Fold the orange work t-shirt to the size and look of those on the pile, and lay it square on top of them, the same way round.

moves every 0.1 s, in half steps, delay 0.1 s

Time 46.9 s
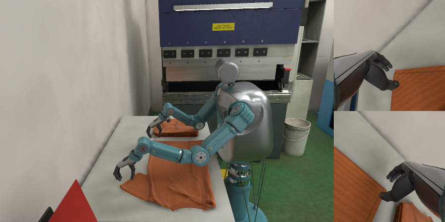C520 R471691636500600500400500504046t515516624i521577626m504577626e549679666 L439690515500600500600500496044t515483624i521424625m504424626e533661516

hold
Re497494519
Re486482547
Re480470566
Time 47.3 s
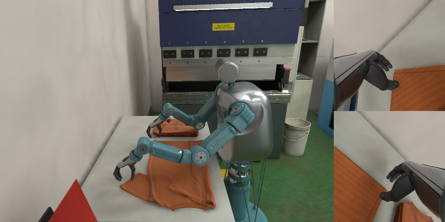C520 R471691636500600500400500504046t515516624i521577626m504577626e548677671 L440691515500600500600500496044t515483624i521424625m504424626e533661516

R499502501500500500500e477462569
R499500499e476456565
Re477452560
Re477448555
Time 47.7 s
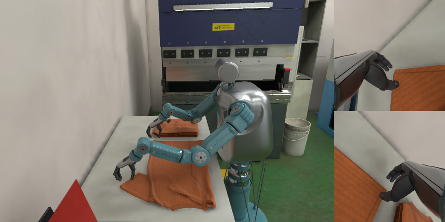C520 R471691636500600501400500504046t515516624i521577626m504577626e543668685 L440691515500600500600500496044t515483624i521424625m504424626e533661516

Re478446550
R501500501e484460535
Re494482516
R500500500
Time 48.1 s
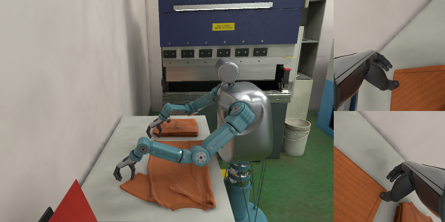C520 R471691636500600500400500505046t515516624i521577626m504577626e539660692 L439691515500600500600500496044t515483624i521424625m504424626e533661516

hold
hold
R500514500 L500514500
R500528500 L500528500
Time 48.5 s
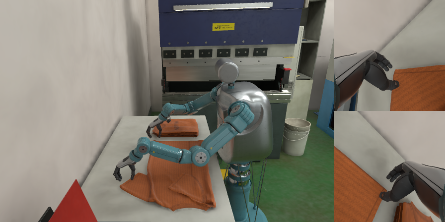C520 R471692636500600500400500504046t515516624i521577626m504577626e540660692 L439692515500600500600500496044t515483624i521424625m504424626e533661516

R501534499 L501536501
R501534499 L500534500
R500530500 L500530500
R500524500 L500524500
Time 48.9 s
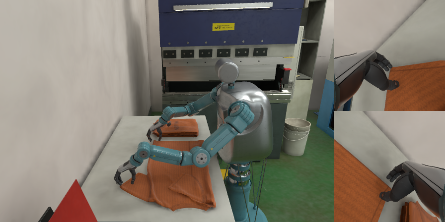C520 R471700636500600500400500504046t515516624i521577626m504577626e542663691 L440700515500600500600500496044t515483624i521424625m504424626e534663517

R500516500 L500518500
R500512500 L500512500
R500510500 L500508500
R500506500 L500506500
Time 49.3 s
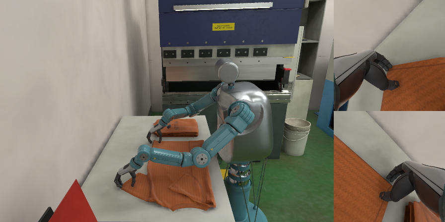C520 R471701636500600500400500504046t515516624i521577626m504577626e542664691 L439702515500600500600500496044t515483624i521424625m504424625e534664517

hold
R500506500
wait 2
Rt501505500i500495500m500494500 L500506500t500494500i500504500m500505500
hold
Ri500494500m500494500 Li500504500m500505500
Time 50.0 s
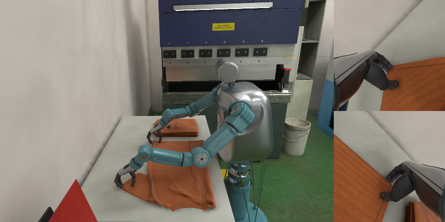C520 R471702636500600500400500504040t515518624i521574626m504573626e542664691 L440702515500600500600500496038t515480625i521427625m504427625e534664517

Rt500505500i500494500m500494500 Lt500495500i500504500m500505500
R499508501i500494500m500494500 Li500504500m500505500
Rt500505500i500494500m500494500 Lt500495500i500504500m500505500
R499508501501500501500t500505500i500494500m500494500 Lt500495500i500504500m500505500
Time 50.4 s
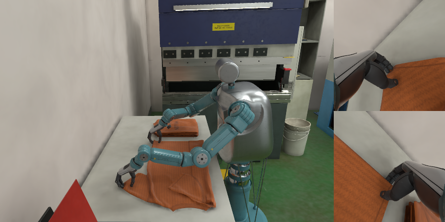C520 R471701636500600500400500504031t515520624i521567626m504566626e542664691 L440702515500600500600500496029t515476625i521431625m504433625e534664517

Rt500505500i500494500m500494500 Lt500494500i500504501m500505500
Rt500506500i500494500m500494500 Lt500494500i500504501m500505500
Rt500506500i500494500m500494500 L500508500t500494500i500505500m500505500
Rt500507500i500494500m500494500 Lt500494500i500507500m500505500
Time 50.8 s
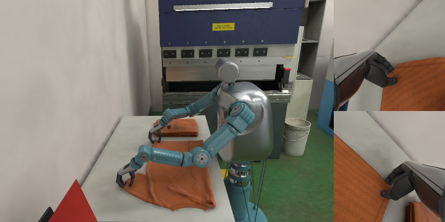C520 R471701636500600500400500504019t515524625i521559626m504558626e542664691 L440701515499600500600501496017t515470625i521437626m504440626e534664517

Rt501507499i500493499m500494499 Lt500494500i500507500m500506500
Rt501508499i500493499m500494499 Lt501493500i500506500m500506500
Rt501507500i500494500m500494500 L500508500t501493499i500507499m500506499
Ri500495500m500495500 Lt500492499i500507499m500506499
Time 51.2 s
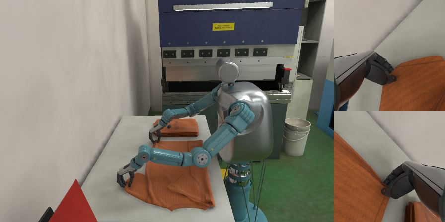C520 R471701636500600500400500504006t515530625i521552626m504551626e542664691 L440701515500600500600500496003t515464625i521445626m504447625e534664517

Rt500505500i500494499m500495500 Li500506500m500505500
Rt501508498i499494498m500496498 Li500505500m500505500
Rt502520494i498487495m500492496 Lt500498499i500506498m500506499
Rt503530488i498481491m501489494 Lt501485495i499509496m500505497
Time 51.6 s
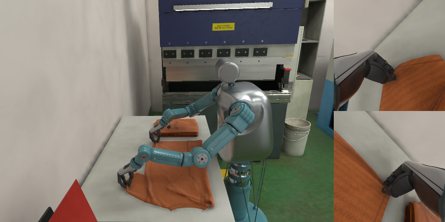C520 R471701636500600500400500504001t515532624i520549625m504548626e542664691 L439701516499600500600501496000t515464625i522449626m504450626e534664517

R501508501t504531487i498480490m501489494 Lt503473490i498515493m501507495
Rt504531487i499480490 Lt504465484i497520490m501510494
Rm501490494
hold
Rt503531486i497480489
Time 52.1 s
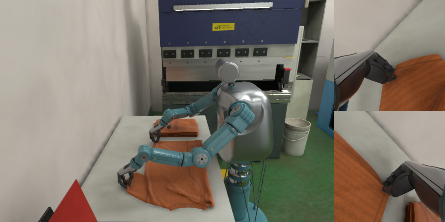C520 R471701636499600500400499504000t515534624i521548625m504547625e542664691 L440701516500600500600500496000t514463625i522449625m503450625e534664517

hold
hold
Rt503531487
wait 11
R501502501500500500500 L501494499
R501494501500500503500 L504482498499500501500
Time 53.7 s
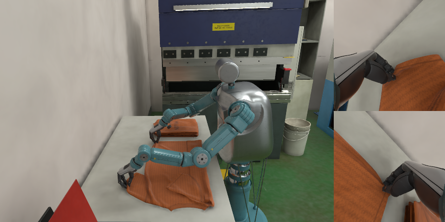C520 R471701636499600500400499504000t515535624i521549625m504547625e542664691 L440701516500600500600500496000t514463625i522449626m503450625e534664517

R504486501 L507466498499500504500
R506480500500500503500 L508458500
R506478500500500506500 L508454500502500504500
R506478500 L506456500502500504500
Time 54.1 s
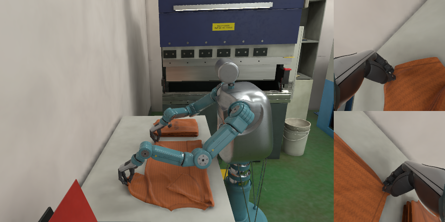C520 R472698636497600500400497504000t515535624i521549625m504547625e543664692 L441694515498600500600502496000t514463625i522449626m503450625e536664515

R504480501500500503500 L506462500500500503500
R503484500500500503500 L506468500500500503500
R501492501 L503482500
hold
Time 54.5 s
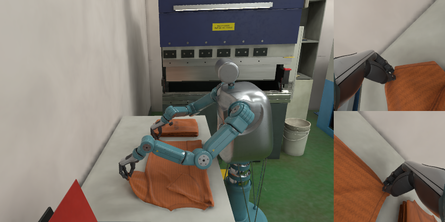C520 R473694636494600500400494504000t515535624i521549625m504547625e543663693 L442686515495600500600505496000t514463625i522449626m503450625e536664514

R500500500
hold
hold
hold
hold
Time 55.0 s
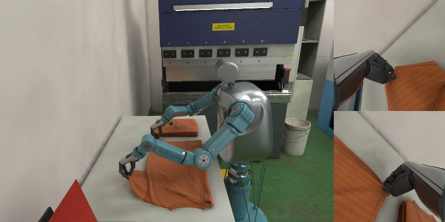C520 R473694636494600500400494504000t515535624i521549625m504547625e543663693 L442686515495600500600505496000t514463625i522449626m503450625e536664514

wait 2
R503498500500500503500 L508488500500500503500
R506494500500500506500 L515476498
R508492500500500506500 L521468498500500506500
R508492500500500506500 L525466499500500506500
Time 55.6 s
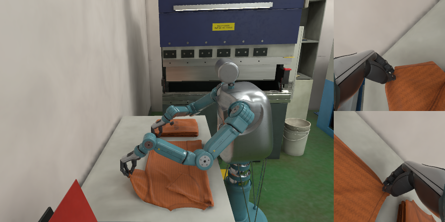C520 R474693636491600500400491504000t515535624i521549625m504547625e544663694 L445682515492600500600508496000t514463625i522449626m503450625e538665513

R508494500500500506500 L531462499500500508500
R511492500500500508500 L535462497500502508500
R513492501500500508500 L540464498502502507500
R514492499500500508500e509498511 L541466500502500507500
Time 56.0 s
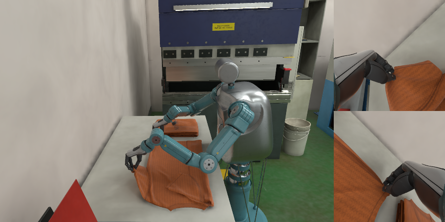C520 R476691636485599500401485504000t515535624i521549625m504547625e546664695 L453673515485599501599515495000t514462625i522449626m503450625e542668509

R514494499502500510500 L542470498500500508500
R514494499502500510500 L547472497500500508500
R514496499500500508500 L549476497500500508500
R514494499500500508500 L551478498500500508500
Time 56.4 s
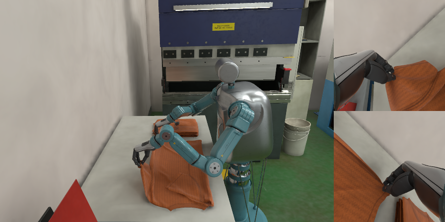C520 R478690636479598501402479504000t515535624i521549625m504547625e548665697 L462667515479598501598521495000t514462625i522449626m503450625e549672507

R517496499500500508500 L551482498500500508500
R517496499500500508500 L549484497500500508500
R514498499500500508500 L548486495500500506500
R511500500500500508500 L544490497500500506500
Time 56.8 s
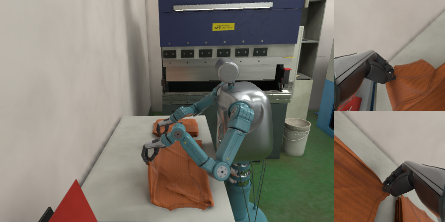C520 R482689636472596501404472504000t515535624i521549625m504547625e550666699 L472664514473596501596527496000t514462625i522449626m503450625e557676504

R511500500500500506500 L540494498500500506500
R510498501502500504500 L534496499502500504500
R506500500 L520498499
L506500500500500500500
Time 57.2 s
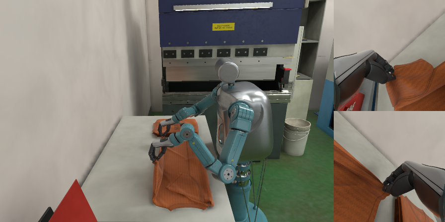C520 R483689636469595502405469504000t515535624i521549625m504547625e552667700 L479662514469595501595531496000t514462625i522449626m503450625e563678504

hold
R500500500499500501500
hold
hold
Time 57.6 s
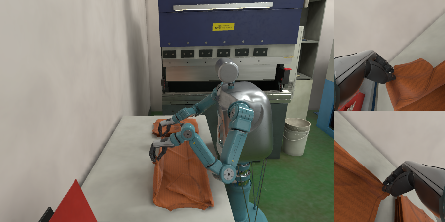C520 R483689636469595501405469504000t515535624i521549625m504547625e552667700 L479663514469595501595531496000t514462625i522449626m503450625e563678503

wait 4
L500502500
R500502500
Re503486500 Le510496509
Re508478500 Le516488512
R500500500e513476498 Le523482510
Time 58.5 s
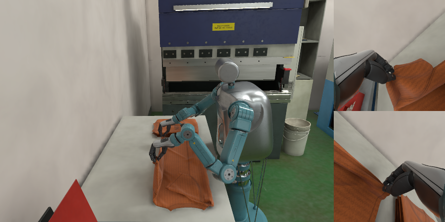C520 R483689636468595501405468504000t515535624i521549625m504547625e553664700 L479663514469595501595531496000t514462625i522449626m503450625e564677505

Re517476496 L500504500e527480509
Re517470496 Le529476510
Re518468495 Le530474512
Re517468494 Le529470513
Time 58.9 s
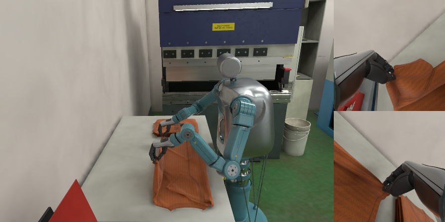C520 R483689636469595501405469504000t515535624i521549625m504547625e557658699 L479663514469595501595531496000t514462625i522449626m503450625e570672507

Re517466494 L500500500e527470512
Re515468492 Le527470512
Re515470492 Le526470510
R500500500e512472492 Le522472509
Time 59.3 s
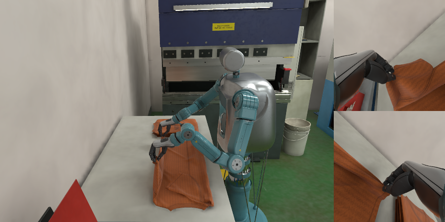C520 R483689636469595501405469504000t515535624i521549625m504547625e560651698 L479663514469595501595531496000t514462625i522449626m503450625e576665509

R500498500e510474493 Le517474508
Re508480494 L500498500e514480505
R500498500e507484495 Le510484504
Re503490497
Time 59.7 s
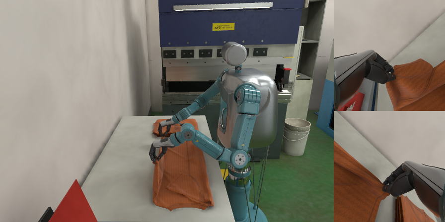C520 R483689636469595501405469504000t515535624i521549625m504547625e562647696 L479663514469595501595531496000t514462625i522449626m503450625e578661511

hold
hold
hold
hold
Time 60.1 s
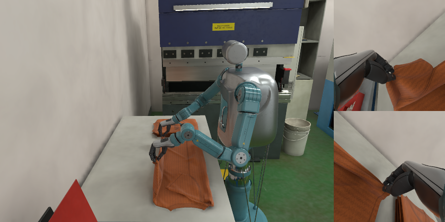C520 R483689636469595501405469504000t515535624i521549625m504547625e562646696 L479663514469595501595531496000t514462625i522449626m503450625e579660511

hold
hold
R503500500500500503500 L513500498500500503500
R507500501500500506500 L527500497500500506500
R511500500500500506500 L534502499502500507500
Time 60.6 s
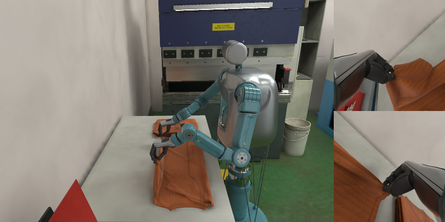C520 R484689636467594501406467504000t515535624i521549625m504547625e563647696 L482663513468595501594532496000t514462625i522449626m503450625e582661511

R510500498502500507500 L537504499500500508500
R508502500500500508500 L541508497500500508500
R511502500500500508500 L542512498500500508500
R511502500502500510500 L545514498500500508500
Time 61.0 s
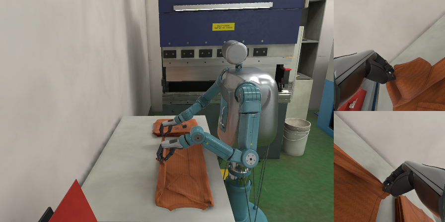C520 R486689636462592502408461504000t515535624i521549625m504547625e566648697 L490664513462592501592538496000t514462625i522449626m503450625e594663512

R510502501500500511500 L545516498502500510500
R511504500500500511500 L545518498500500511500
R511504500500500511500 L545520498500500511500
R511504500500500511500 L545522498500500511500
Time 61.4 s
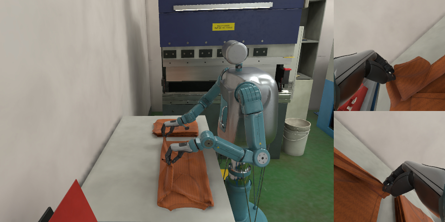C520 R488689636454589502411454504000t515535624i521549625m504547625e569650697 L500668513454589502589546496000t514462625i522449626m503450625e609663515

R513504501500500511500 L544526497500500511500
R513506501500500511500 L542532498500500511500
R511510500500500511500 L540536498500500511500e566482511
R511512500502500510500 L538540497500500508500e560478506
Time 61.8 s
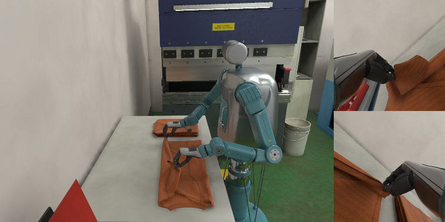C520 R491691636446584502416446504000t515535624i521549625m504547625e573652697 L510675513446584502584554496000t514462625i522449626m503450625e624660517

R511510500502500510500 L535544497500500508500e554474495
R510510498500500508500 L534542499500500508500e546472485
R510512498499500507500 L531542499500500508500e537472480
R507510498500500506500 L527538497e527474476
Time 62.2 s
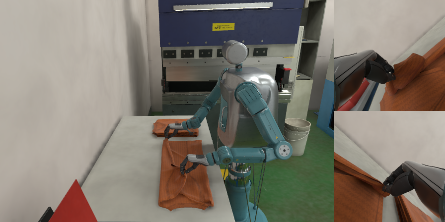C520 R492693636441581502419441503000t515535624i521549625m504547625e576653697 L516683512441581502581559496000t514462625i522449626m503450626e635654515

R506510500500500506500 L524536498502500504500e519474471
R506512500 L520534499502500504500e513478471
R506510500500500503500 L518534498e507480471
R504508501500500503500 L514530499499502501500e503484473
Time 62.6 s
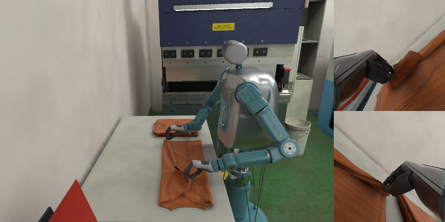C520 R493695636439579503421439503000t515535624i521549625m504547625e577654696 L520691512439579502579561497000t514462625i522449626m503450626e638649509

R503508500500500503500 L511524500
L506514500501500501500
hold
L500500500500500500500
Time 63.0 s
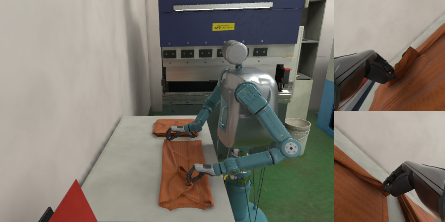C520 R494696636438579502422438503000t515535624i521549625m504547625e577654696 L522694512439579503579562497000t514462625i522449626m503450626e638647506

hold
hold
hold
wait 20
R499496501 L496490502
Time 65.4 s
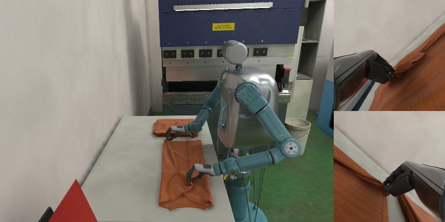C520 R494696636438579503421438503000t515535624i521549625m504547625e577654696 L522694512439579503579561496000t514462625i522449626m503450625e638647506

R496494502 L492480500
R493492502 L486476501
R492494500 L482478499
R492496500 L479484499
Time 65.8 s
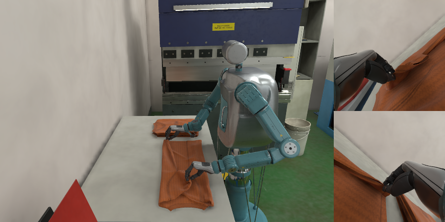C520 R493695636438579503421438503000t515535624i521549625m504547625e577654696 L519689512439579503579561496000t514462625i522449626m503450626e637650509

R490498499 L477492501
R490500499 L475502501
R492502500 L475510501
R494506500 L486518501
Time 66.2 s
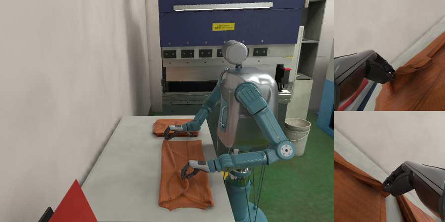C520 R491695636438579503421438503000t515535624i521549625m504547625e576654695 L514689512439579503579561496000t514462625i522449626m503450626e632653511

R497508500 L497522500
R501506501 L504524498
R503506500 L506522500
hold
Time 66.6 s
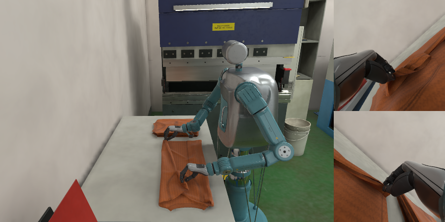C520 R490696636438579503422438503000t515535624i521549625m504547625e576654695 L514694512439579503579561496000t514462625i522449626m503450626e631653508

hold
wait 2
L500502500
Rt503525489i497483491m501493495 Lt504472487i498517492m502507495
Rt501508496i499501499m500508499 L500500500t503490496i499500499m501494499
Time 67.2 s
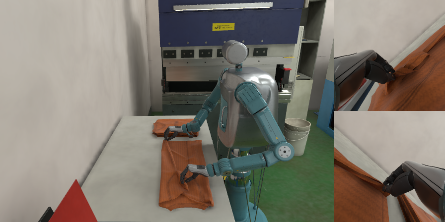C520 R490696636438579503421438503000t515535624i522549625m504547625e576654695 L514695512439579503579561496000t514462625i521449626m503450626e631653508

Rt500488501i500520501m500523501 Lt502513500i500482500m501483500
Rt499481501i500524501m499525502 Lt502522500i501476501m500480500
Rt500479501i499523499m500518500 Lt501525500i500480499m500483500
Rt500489500i499512499m500511499 Lt500513500i500488499m500488500
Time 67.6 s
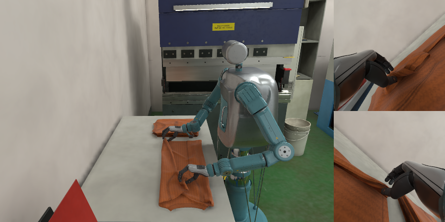C520 R490696636438579503422438503040t515518625i521574625m504572626e576654695 L514695512439579503579561496040t515482624i521426626m504428625e631653508

Rm500505499 Lt500503500i500496499m500494500
Rt500501500
Rt500501500
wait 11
R500498500501500493500t500494500i500506500m500506500 L496496502498500493500t500505500i500495500m500495500
